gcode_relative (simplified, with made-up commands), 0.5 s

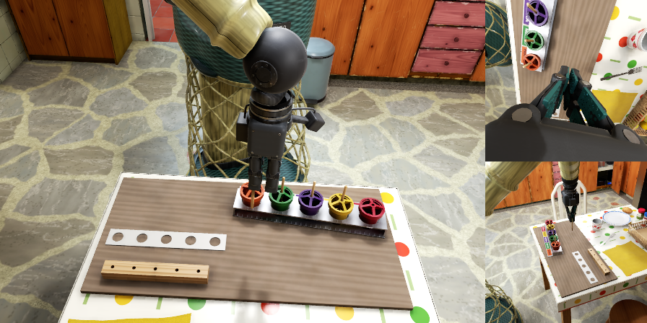R 668 -239 915, 0 -1 -100, 87 -50 1, 4. Camera 1096 -445 1401, -68 26 -68, 35 94 2

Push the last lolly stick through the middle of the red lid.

G91 G1 X13.4 Y121.3 Z-15.4 A0.0 B0.0 C0.0 S0.0
